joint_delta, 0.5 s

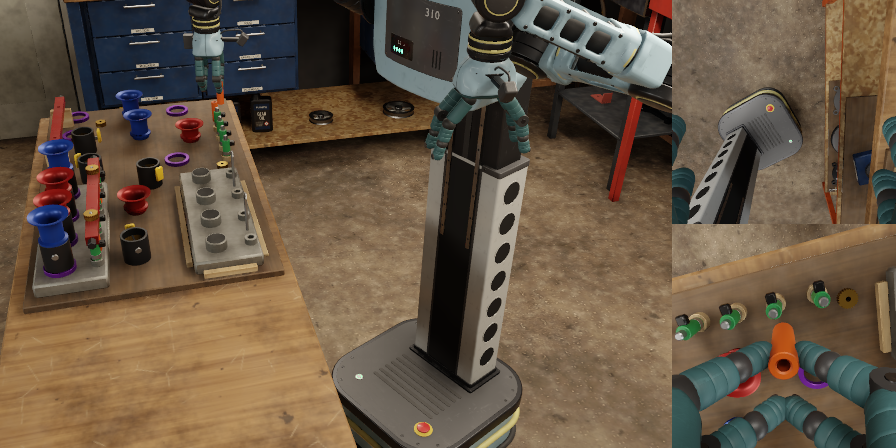R joints 30 115 -44 122 -78 70 143, 323 -453 1035, -1 -2 -100, 63 78 -2, 8, tips 19 -12 129, 19 12 129, -19 5 127, -19 -4 127. L joints 129 82 -99 118 -71 113 9, 355 352 1210, 0 0 -100, 87 -50 0, 112, tips 19 66 131, 19 -66 131, -19 -66 131, -19 66 131. Torso joints 775. Base. Camera 1156 972 1702, -55 -64 -54, -76 65 1

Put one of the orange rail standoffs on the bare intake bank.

R564035661502281876618492t500521489i500466477m500473481r500527480 L500501500500500500499500 B500500500
